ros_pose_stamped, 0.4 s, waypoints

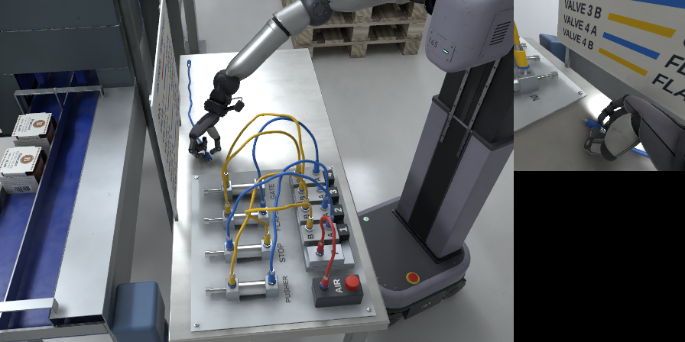R 687 -146 4, 2 50 -87, 100 -4 0, 6, tips 14 26 89, 15 54 90, 5 37 61, -9 34 54. Base. Camera 941 719 893, -29 -62 -73, -91 42 -1
pose: {position: {x: 0.6870, y: -0.1456, z: 0.0041}, orientation: {x: -0.699, y: -0.667, z: -0.186, w: 0.179}}
gripper: {position: 0.0064}
thumb: {thumb_x: 0.0143, thumb_y: 0.0262, thumb_z: 0.0894}
index: {index_x: 0.0149, index_y: 0.0536, index_z: 0.0899}
middle: {middle_x: 0.0055, middle_y: 0.0368, middle_z: 0.0606}
ring: {ring_x: -0.0085, ring_y: 0.0339, ring_z: 0.0542}
base: {forward: 0.0000, left: 0.0000, turn_left: 0.000}

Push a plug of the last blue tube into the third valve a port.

pose: {position: {x: 0.6867, y: -0.1443, z: -0.0036}, orientation: {x: -0.699, y: -0.667, z: -0.186, w: 0.179}}
gripper: {position: 0.0104}
thumb: {thumb_x: 0.0144, thumb_y: 0.0225, thumb_z: 0.0901}
index: {index_x: 0.0139, index_y: 0.0554, index_z: 0.0909}
middle: {middle_x: 0.0053, middle_y: 0.0367, middle_z: 0.0625}
ring: {ring_x: -0.0083, ring_y: 0.0339, ring_z: 0.0551}
base: {forward: 0.0000, left: -0.0001, turn_left: 0.000}
